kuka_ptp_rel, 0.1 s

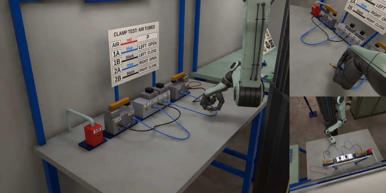R joints 97 -19 115 36 -96 -72, 172 -229 56, 0 16 -99, 95 -31 -4, 0, tips 22 43 127, 24 70 129, 8 54 76, -13 52 68. Torso joints 829. Base. Camera 407 1104 689, 9 -92 -38, -100 -8 -2

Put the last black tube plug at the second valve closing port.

PTP_REL {A1 -1.24, A2 -0.55, A3 1.10, A4 -0.87, A5 2.30, A6 4.66}
